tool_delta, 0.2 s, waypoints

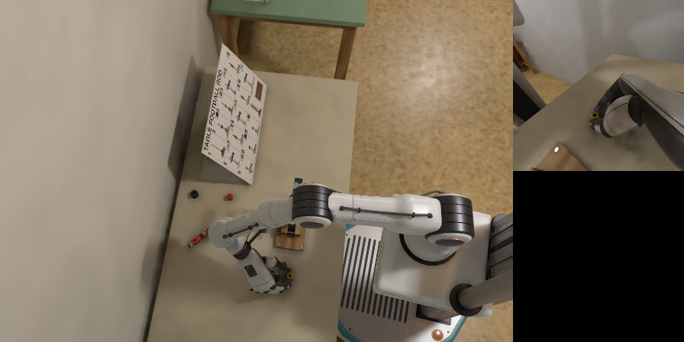R 37 1736 292, 63 77 10, 15 0 -99, 5, tips 21 48 177, 22 86 179, 9 62 105, -14 57 94, -30 56 84. Base. Camera 1759, -4 93 36, 100 4 0

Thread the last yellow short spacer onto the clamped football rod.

R506500492500500500495t501517494i502484494m500500496r500500496l501500497 B500500500
